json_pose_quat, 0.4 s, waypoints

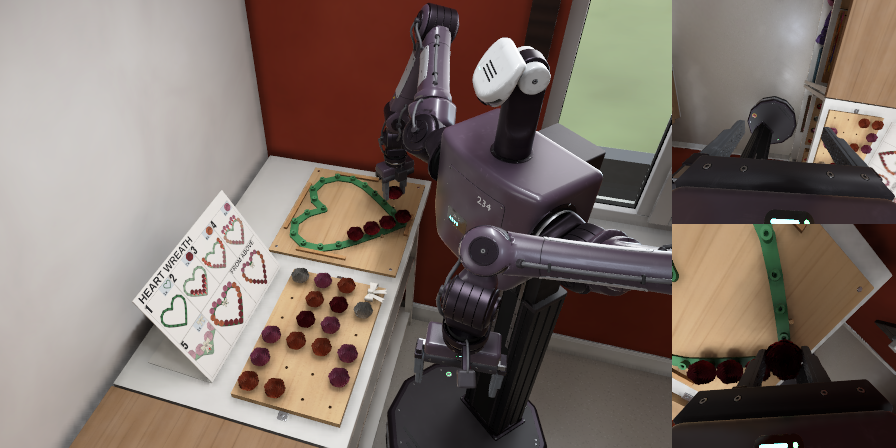R -35 -503 87, 0 0 -100, -100 5 0, 49. L 371 256 385, 0 0 -100, 72 -70 0, 110. Base. Camera 768 614 1213, -34 -65 -67, -87 50 -4
{"right": {"position": [-0.035, -0.503, 0.087], "rotation": [0.001, 0.689, -0.725, -0.001], "gripper": 0.049}, "left": {"position": [0.371, 0.256, 0.385], "rotation": [0.001, 0.921, 0.389, -0.001], "gripper": 0.110}, "base": [0.000, 0.000, 0.000]}

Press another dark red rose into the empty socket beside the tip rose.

{"right": {"position": [-0.035, -0.503, 0.075], "rotation": [0.002, 0.689, -0.725, -0.001], "gripper": 0.035}}
